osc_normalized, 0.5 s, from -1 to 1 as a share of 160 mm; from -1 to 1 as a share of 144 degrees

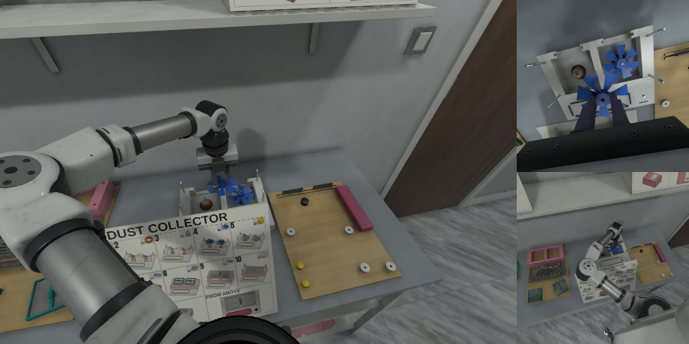R 756 -11 158, -1 0 -100, 0 -100 0, 25. Base. Camera 250 -17 672, 70 -15 -70, -21 -98 0

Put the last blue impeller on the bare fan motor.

[0.197, 0.367, -0.331, 0.000, 0.000, 0.000, 0.73, 0.000, 0.000, 0.000]
